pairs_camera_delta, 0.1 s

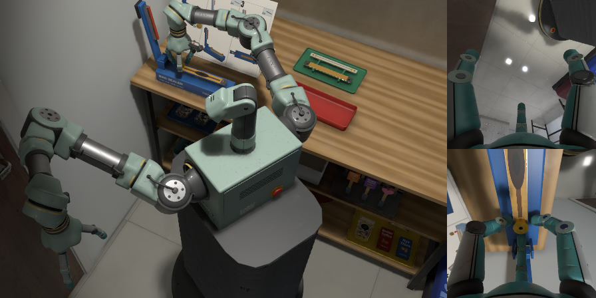R -164 -326 1867, -1 60 80, -86 41 -32, 37, tips 0 -26 146, 23 14 147, -23 13 146. L -376 257 1219, -1 59 80, 82 -45 34, 142, tips 0 82 147, 71 -41 147, -71 -41 147. Camera 2187, 1 -59 -80

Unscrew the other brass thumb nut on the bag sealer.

R: position x=+0 y=+0 z=+0 rotation rx=-0.3 ry=+19.2 rz=+25.9 grip=+1 thumb thumb_x=+0 thumb_y=+1 thumb_z=+0 index index_x=+1 index_y=+0 index_z=-1 middle middle_x=+0 middle_y=+0 middle_z=+0 | L: position x=+0 y=+0 z=+0 rotation rx=+0.0 ry=+0.0 rz=-0.1
